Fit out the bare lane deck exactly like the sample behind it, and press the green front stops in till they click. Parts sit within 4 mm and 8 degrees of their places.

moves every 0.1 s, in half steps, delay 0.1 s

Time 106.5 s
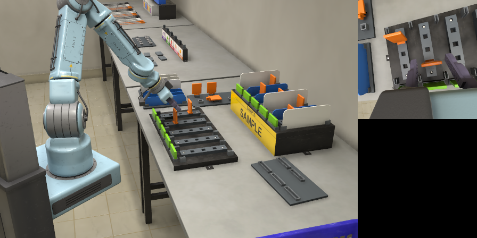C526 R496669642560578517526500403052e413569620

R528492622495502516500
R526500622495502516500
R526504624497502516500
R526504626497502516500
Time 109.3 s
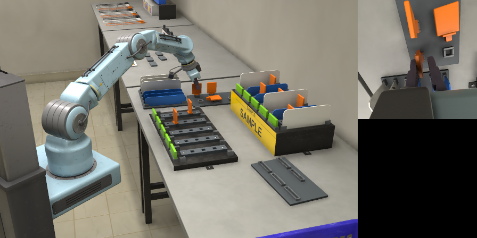C526 R518682713533594508522500402020e455616644

R500500500500500500480
hold
hold
hold
hold
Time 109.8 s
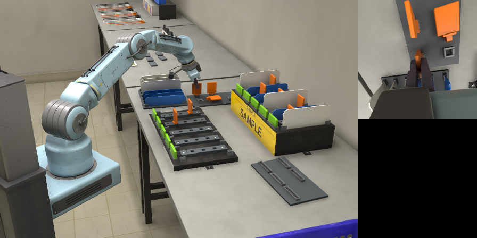C526 R518682713533594508522500402006e455616644

hold
hold
hold
R500462496502498500500
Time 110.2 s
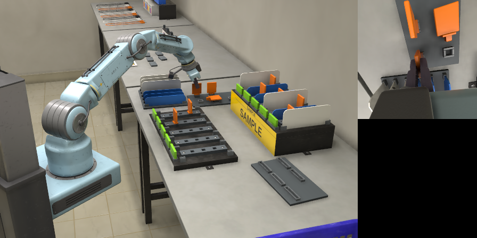C526 R518682713533594507522500402006e455616644

R499428488502494500500
R497426462500484502500
R496454440496472504500
R493460423496464504500
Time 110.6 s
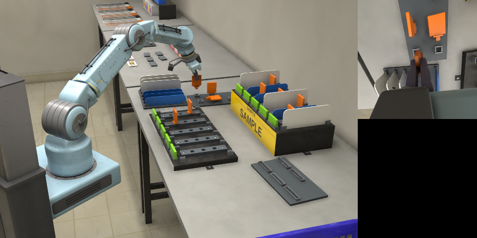C526 R517670708532594511531500405006e454606640

R490460407496456506500
R489458391495450508500
R490458377495444508500
R486466379496442506500
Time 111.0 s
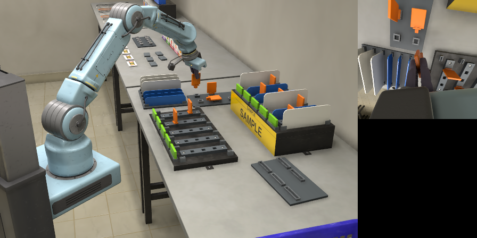C526 R516661686523596518561500421006e455585622

R486478375498440504500
R486490373500440504500
R488502377502442502500
R488510385504444502500
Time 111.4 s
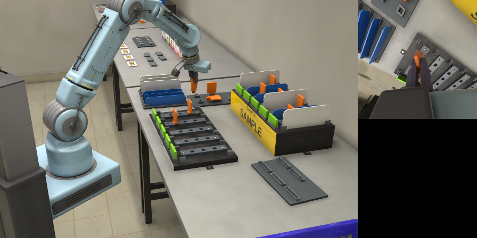C526 R512657656511596525592500460006e459568591

R487520387504446500500
R489530389506446500500
R489534391506448500500
R491536389506448500500
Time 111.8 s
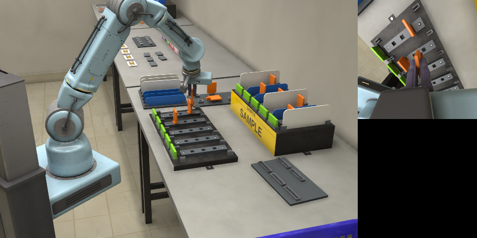C526 R510662635501595531600501495006e462566576

R490538403506454500500
R493548429506466500500
R495544458504480498500
R497522484500492500500
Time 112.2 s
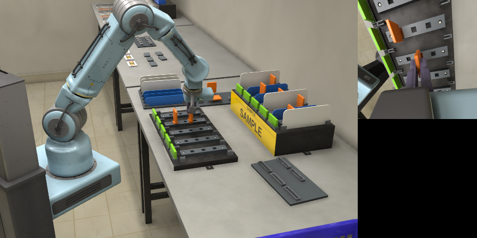C526 R508672616491594534597500525006e469569558

hold
hold
R502500500
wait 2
R502504500500500498500
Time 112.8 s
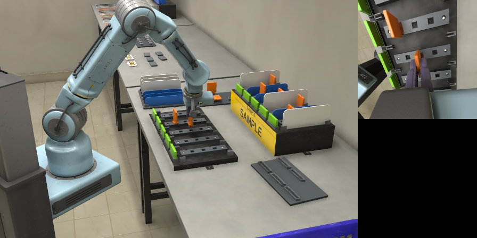C526 R508673615491594533597500526006e469569558

R504508500
R504510500
R502510500
R500520500
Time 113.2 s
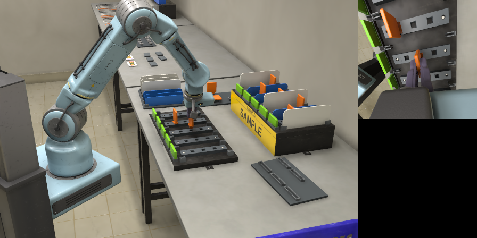C526 R509675615491594533597500526006e470570558

R500532500
R500526500
hold
R500502500
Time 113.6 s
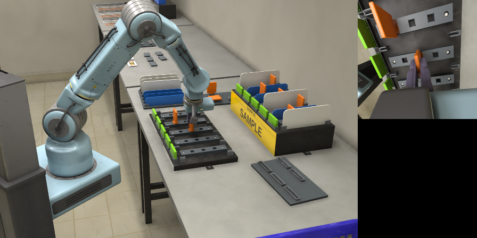C526 R509679615491594533597500526006e473573558

hold
R500502500500500500514
hold
hold
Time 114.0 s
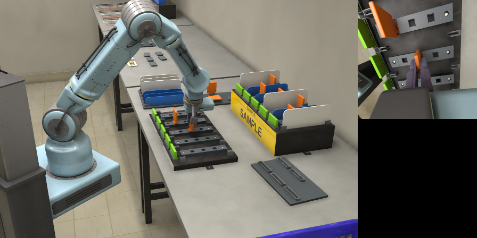C526 R509680615491594534597500526013e473573558

R498500500
hold
hold
hold
R500464502500498498500
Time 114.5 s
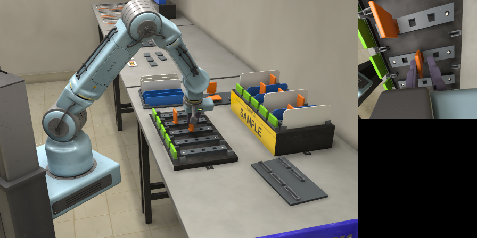C526 R509680615491594533597500526020e473573558

R503434510498494496500
R513444547489480485500
R526472588482464473500
R531494610478456466500
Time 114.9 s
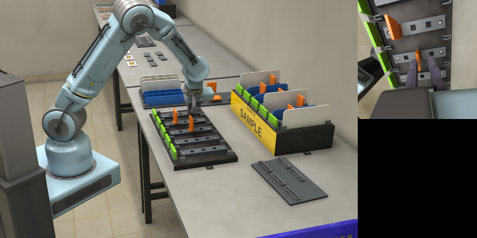C526 R511669622496596528593494536020e468568567

R533500608478456464500
R537504613478456462500
R534504617478454462500
R534504619476452462500
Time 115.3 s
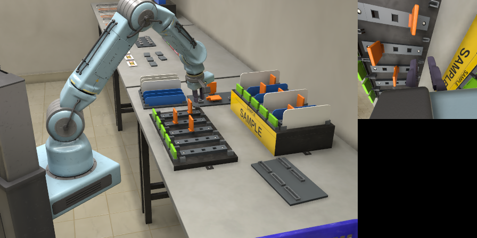C526 R518669646515598514572480566020e468574590

R536504617477452460500
R536502619479452461500
R536502619478452462500
R536502621476452462500
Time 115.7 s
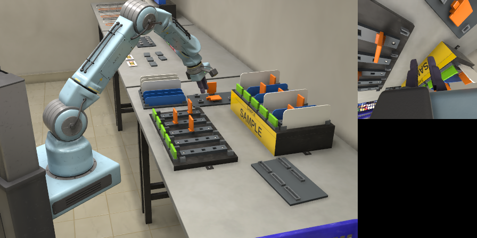C526 R524669668535593508543477587020e467581606

R536502623477452460500
R536502625477452460500
R534502619478454462500
R529502606480458467500
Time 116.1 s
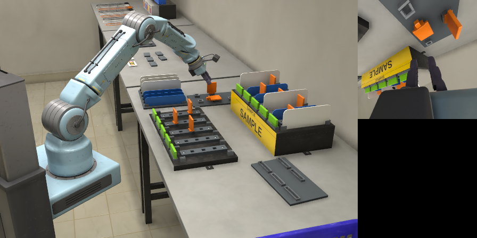C526 R532669694557582509504487599020e464596625

R523502584484468473500
R515502549491480483500
hold
hold
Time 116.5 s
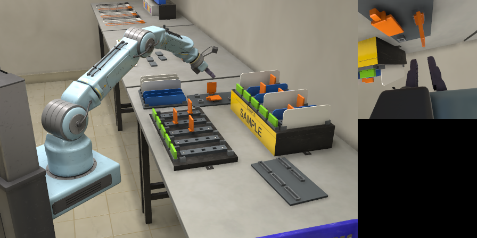C526 R537670712569571514480500598020e463610636

hold
hold
hold
R499516510500502500500
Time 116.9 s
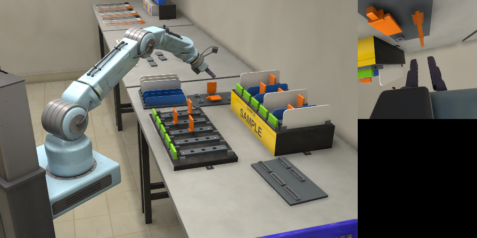C526 R537670712569571515479500598020e463610636

R497534518500504498500
R497542516500504500500
R498538506
R500534502
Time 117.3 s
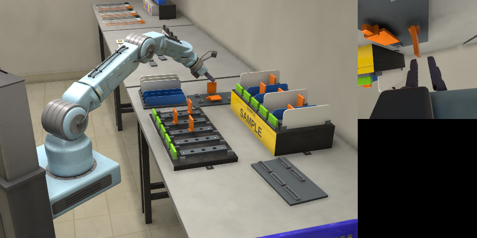C526 R537677714569571513481500598020e463617640

R500532504
R500518504
hold
hold
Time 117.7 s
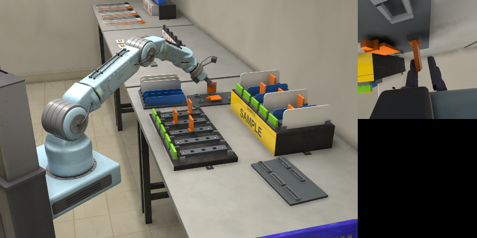C526 R536681715569571514481500598020e463620641

R500500500500500500480
R500500500
hold
hold
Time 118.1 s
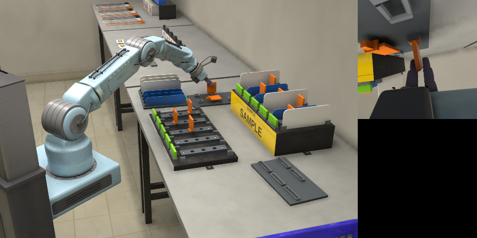C526 R536681715569571513481500598007e463620641

hold
hold
hold
hold
R500464496
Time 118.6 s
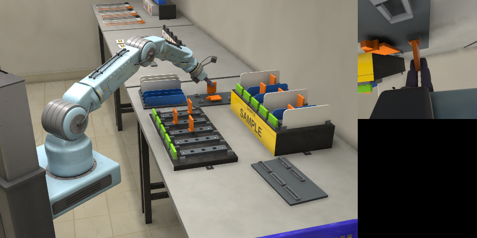C526 R536681715569571514481500598006e463620641

R499432484500506500500
R496438442500522500500
R493470397500538500500
R490486373500544500500e482420463
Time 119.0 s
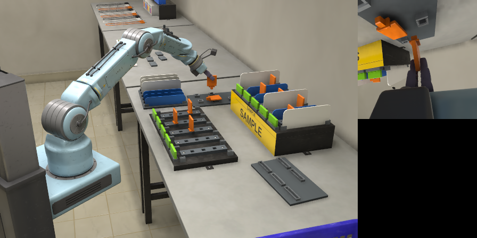C526 R536671703571571503496499600006e460606636

R489492367500548500500e486432463
R491498367500548500500
R489498367498548500500
R487496367498550500500
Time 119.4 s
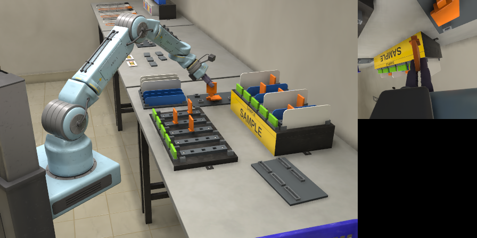C526 R534669678569571482526499597006e458595630

R486498371500548500500
R487498367500548500500
R487498367500548502500
R487498369500550502500
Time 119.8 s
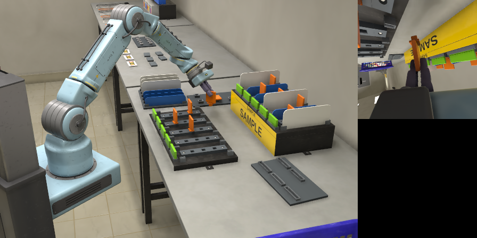C526 R530669647556571457561499579006e456584621

R485498367498550500500
R484498371498548500500
R484498373500548500500
R484498371500548500500
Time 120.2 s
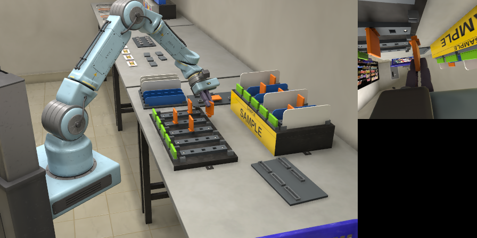C526 R527668619537571440585499552006e458579613

R484500377500546502500
R488516407500534502500
R492528441500522500500
R496522472500512500500
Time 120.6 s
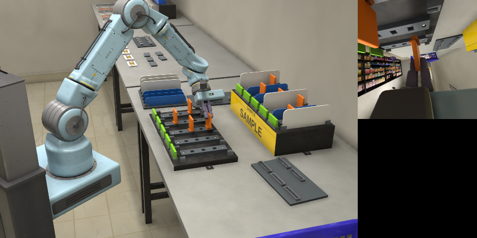C526 R524671598520571433596500528006e462578607

R501508492
R500502500
hold
hold
hold
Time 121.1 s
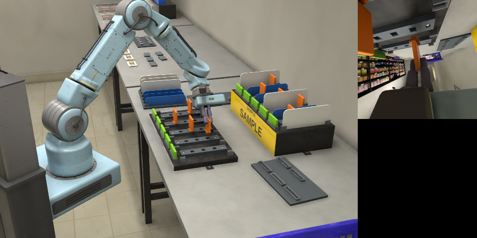C526 R524672597519571432597500526006e462578607

R500508500
R500516500
R500522500
R500520500
R500520500
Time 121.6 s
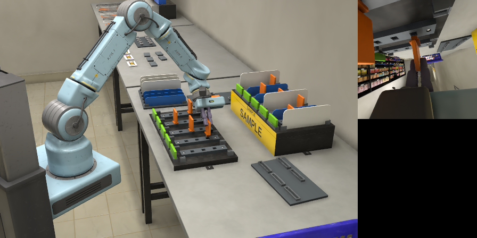C526 R524676597519571432597500526006e464580609

R500520500
R500512500
hold
hold
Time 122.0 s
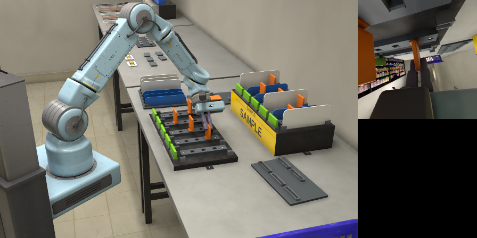C526 R524679597519571432596500526006e465582609

R500500500500500500514
hold
hold
hold
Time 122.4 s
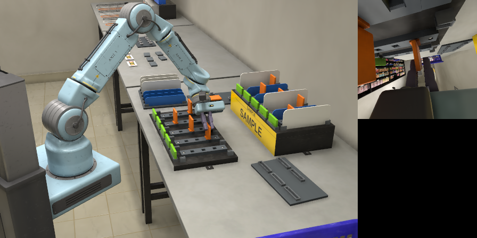C526 R524679597519571432596500526020e465582609

hold
hold
R500464504
R501434514500494502500
R508448557504472506500
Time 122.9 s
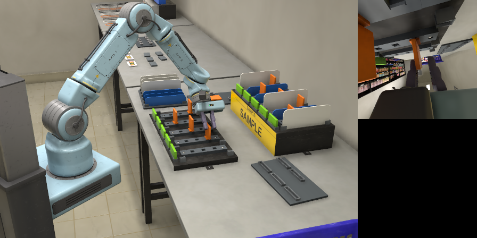C526 R524674597519571432596500527020e462578608

R521486602507450513538
R526510626507440514500
R524518628509440515500
R523524632509438515500
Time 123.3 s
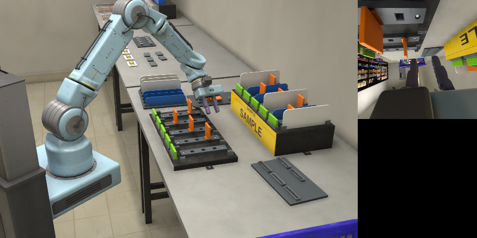C526 R528671619535576446580506559040e460580611

R525522632511436515500
R523522630511438515500
R523522632511438515500
R521524632509438515500
